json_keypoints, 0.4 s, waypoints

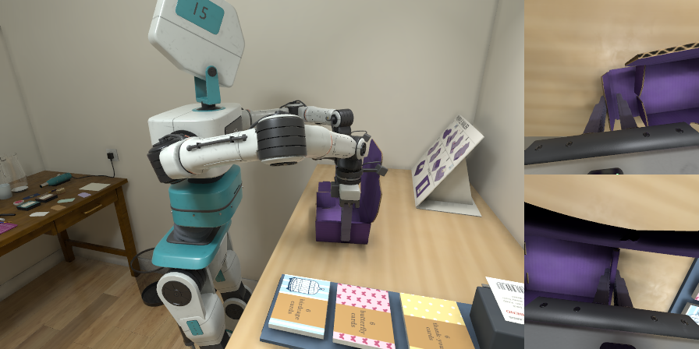R 478 -111 26, 0 -1 -100, -1 -100 1, 9. L 478 172 51, 0 -1 -100, -1 -100 1, 24. Base. Camera 383 -880 498, -17 92 -35, 99 16 -4
{"right": {"points": [477.6, -110.5, 146.2, 478.0, -96.9, 26.1, 477.6, -125.9, 26.3]}, "left": {"points": [478.4, 173.4, 170.8, 478.1, 150.1, 51.0, 478.5, 193.8, 50.5]}, "base": [0.0, 0.0, 0.000]}

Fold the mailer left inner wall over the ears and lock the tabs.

{"right": {"points": [478.4, -109.2, 141.2, 477.8, -98.6, 21.2, 477.6, -120.0, 21.2]}, "left": {"points": [480.9, 174.3, 168.7, 479.7, 159.5, 48.7, 480.0, 189.6, 48.8]}, "base": [0.0, 0.1, 0.000]}
